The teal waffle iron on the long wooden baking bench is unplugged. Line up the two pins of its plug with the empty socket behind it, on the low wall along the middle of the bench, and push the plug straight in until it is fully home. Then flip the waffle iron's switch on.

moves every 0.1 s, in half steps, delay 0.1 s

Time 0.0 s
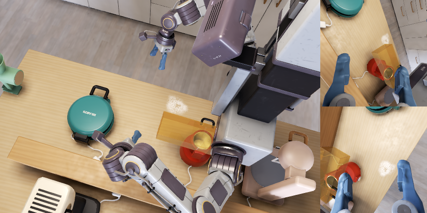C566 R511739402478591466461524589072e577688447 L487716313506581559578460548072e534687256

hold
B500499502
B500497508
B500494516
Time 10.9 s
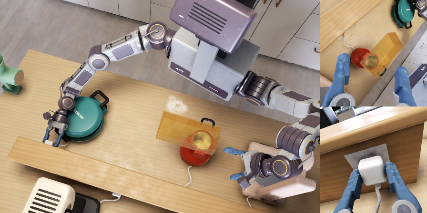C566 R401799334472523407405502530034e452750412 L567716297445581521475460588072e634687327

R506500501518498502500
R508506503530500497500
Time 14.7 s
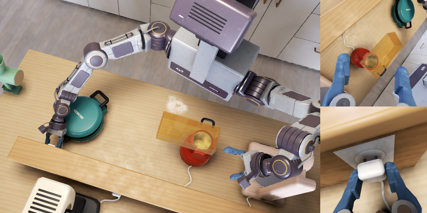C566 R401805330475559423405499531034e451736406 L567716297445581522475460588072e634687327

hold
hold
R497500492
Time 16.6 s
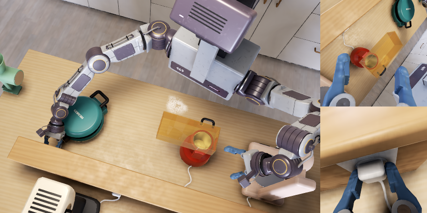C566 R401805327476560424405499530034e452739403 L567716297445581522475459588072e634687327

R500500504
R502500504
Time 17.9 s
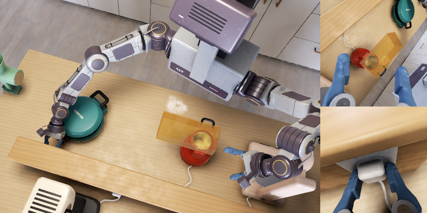C566 R401805327475560424405499531035e452738403 L567716297445581521475460588072e634687327

hold
hold
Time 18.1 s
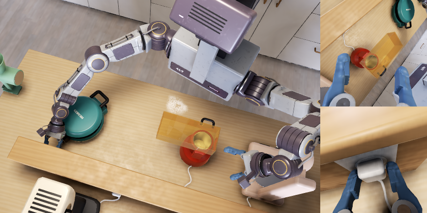C566 R401805328475560424405499531048e452738403 L567716297445581522475460588072e634687327

hold
hold
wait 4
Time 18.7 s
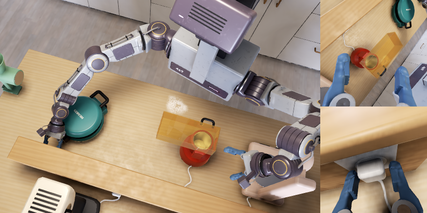C566 R401805327475560424405499531049e452738403 L567716297445581522475460588072e634687327

R500500498498500500500
hold
hold
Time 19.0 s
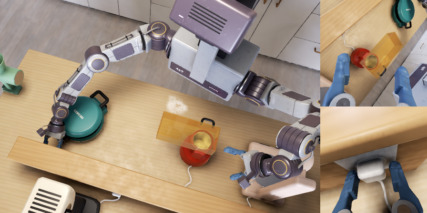C566 R401805327475559423405499531049e452739403 L567716297445581522475460588072e634687327

hold
R503496508502500500500
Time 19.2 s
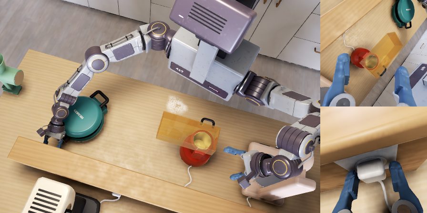C566 R401805327475559423405499531049e452739403 L567716297445581522475460588072e634687327

R503494516504502500523
R507486528506506497500
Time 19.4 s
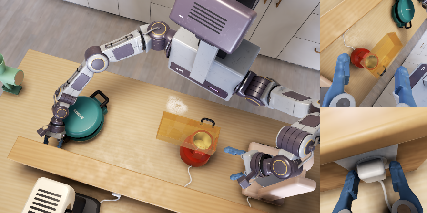C566 R401805328475559424405499531049e452737404 L567716297445581522475460588072e634687327

R507480537509510493500
R508476545517516488500
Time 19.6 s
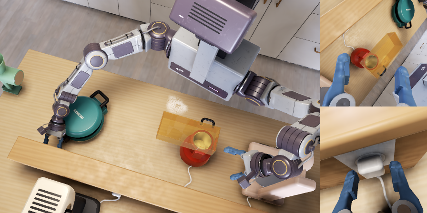C566 R401803331473561425406499533056e450733406 L567716297445581522475460588072e634687327

R507480550525522484500
R505490550532528479500
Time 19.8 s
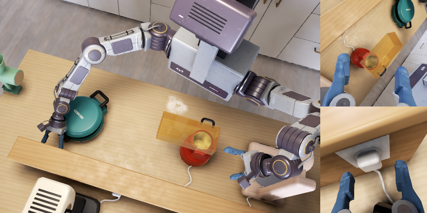C566 R402802335472566430408501538072e450727409 L567716297445581522475460588072e634687327

R503498550540536474500
R501506550544540472500
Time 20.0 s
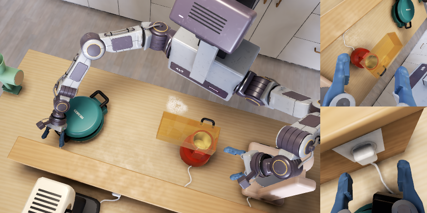C566 R402801339471574440411503546072e450723409 L567716297445581522475460588072e634687327

R503508550546542472500
R505512550542540474500
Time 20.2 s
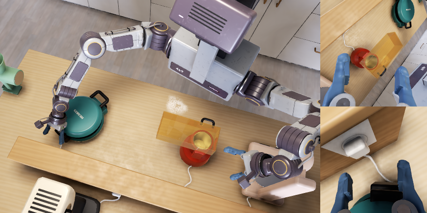C566 R402802343471583453417503556072e451720406 L567716297445581522475460588072e634687327

R508512545538536476500
R507512537530528481500
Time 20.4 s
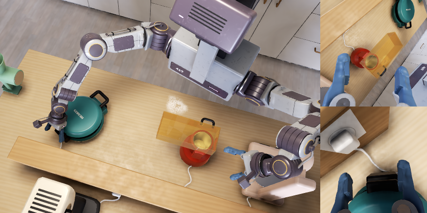C566 R403803347473590465424502565072e452719403 L567716297445581522475460588072e634687327

R507508528523520486500
hold
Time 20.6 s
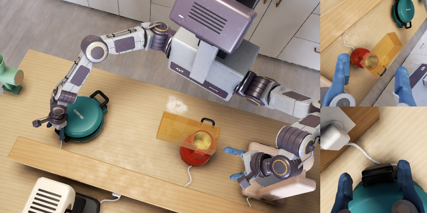C566 R403804349475593473428501570072e453719401 L567716297445581521475460588072e634687327

R503502506
hold
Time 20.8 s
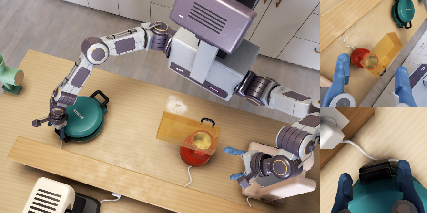C566 R404804350476594476430500571072e454719400 L567716297445581521475460588072e634687327

hold
hold
R502508500500498500500
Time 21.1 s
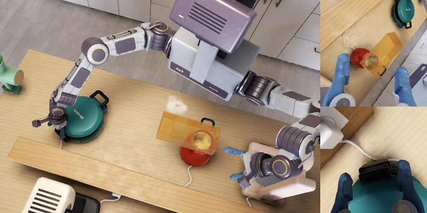C566 R404804350476594476430500571072e454720400 L567716297445581522475460588072e634687327

R504516500500496500500
R506528499500494500500
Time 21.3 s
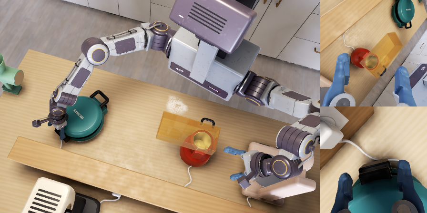C566 R404805350476594476429500571072e454720400 L567716297445581522475460588072e634687327

R506534499500494500500
R504532500
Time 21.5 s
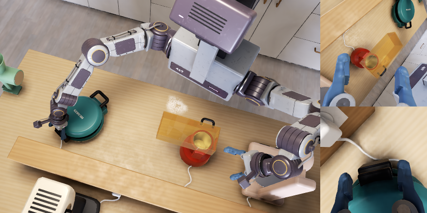C566 R404808350476594476428500569072e454722399 L567716297445581522475460588072e634687327

R502526502
R500516500
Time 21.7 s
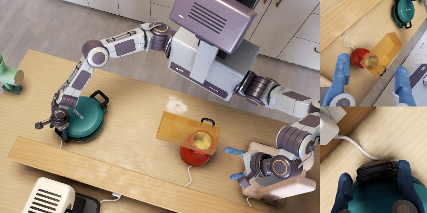C566 R405810350477594476427500569072e454723399 L567716297445581522475460588072e634687327

hold
hold
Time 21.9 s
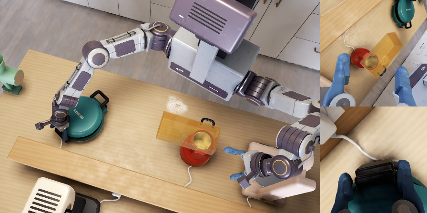C566 R405811350477594476427500569072e454724399 L567716297445581522475460588072e634687327

R500500500500500500460
R500500500500500500460
R500500500500500500460
hold
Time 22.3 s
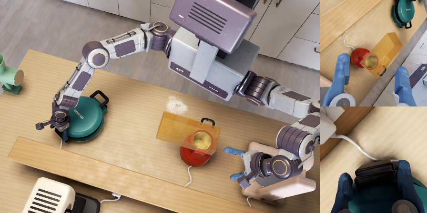C566 R405811350477594475427500569072e454724399 L567716297445581522475460588072e634687327

hold
R500500500500500500460
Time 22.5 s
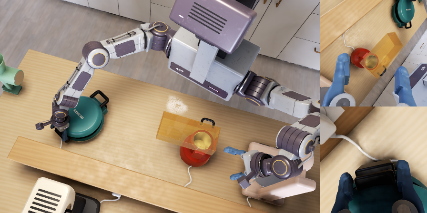C566 R405811350477594475427500569063e454724399 L567716297445581522475460588072e634687327

R498500502500500500490
R498500502500500500490
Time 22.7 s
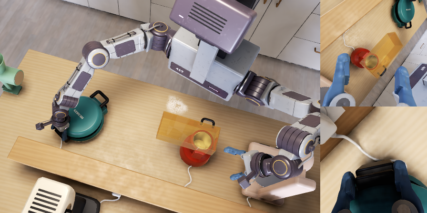C566 R405811350477594475427500569061e454724399 L567716297445581521475460588072e634687327

R498500502500500500490
hold
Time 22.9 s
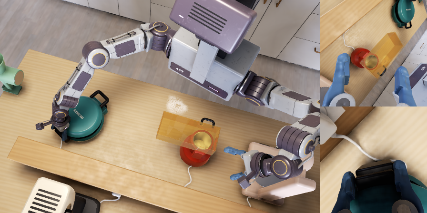C566 R405811350477594475427500569060e454724399 L567716297445581521475460588072e634687327

hold
hold
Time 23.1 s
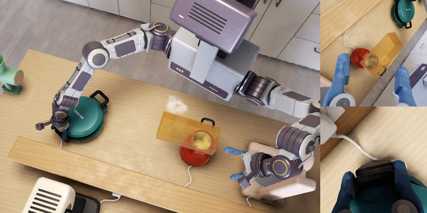C566 R405811350477594475427500569060e454724399 L567716297445581521475460588072e634687327

R502500504
R509500505500498500500
R521500510500494500500
